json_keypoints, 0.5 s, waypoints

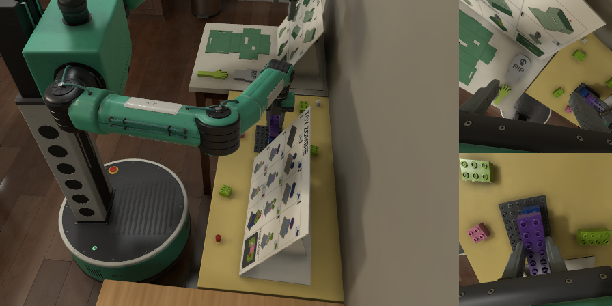R 632 -50 88, 1 0 -100, 99 -11 1, 31. L 665 272 325, -1 0 -100, 35 -94 0, 110. Camera 485 -1036 1061, 0 66 -75, 100 0 0
{"right": {"points": [630.9, -49.6, 208.4, 607.3, -47.2, 88.1, 657.6, -52.5, 88.8]}, "left": {"points": [665.2, 272.3, 444.7, 687.3, 210.9, 324.8, 641.7, 332.6, 324.5]}}

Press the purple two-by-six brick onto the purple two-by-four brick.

{"right": {"points": [631.5, -48.9, 202.5, 612.6, -47.3, 82.2, 653.4, -51.9, 82.8]}, "left": {"points": [665.2, 272.6, 444.4, 686.9, 211.0, 324.5, 642.5, 333.2, 324.2]}}
